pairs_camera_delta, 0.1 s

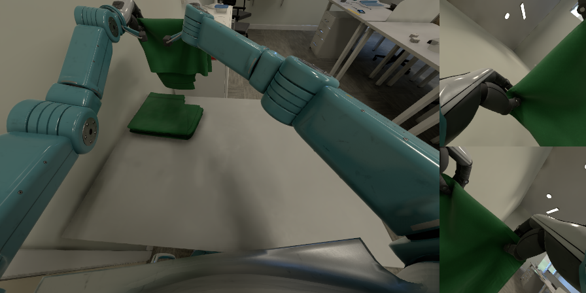R -89 -417 521, -7 -17 98, -7 -98 -18, 1, tips 19 42 123, 21 60 126, 3 56 125. L -289 -438 535, -2 -18 98, 2 98 18, 1, tips 18 -42 122, 22 -60 126, 3 -57 124. Base. Head -6 54. Camera 522, 0 -58 -81

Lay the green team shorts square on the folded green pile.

R: position x=+3 y=+0 z=-1 rotation rx=+0.2 ry=-0.1 rz=+0.1 grip=-1 thumb thumb_x=+2 thumb_y=+33 thumb_z=-19 index index_x=-2 index_y=-29 index_z=-14 middle middle_x=+1 middle_y=-14 middle_z=-7 | L: position x=+2 y=+0 z=-2 rotation rx=+0.1 ry=-0.2 rz=+0.0 grip=-1 thumb thumb_x=+2 thumb_y=-31 thumb_z=-18 index index_x=-3 index_y=+29 index_z=-14 middle middle_x=+1 middle_y=+12 middle_z=-6 | base forward=+6 left=+24 turn_left=+0.1
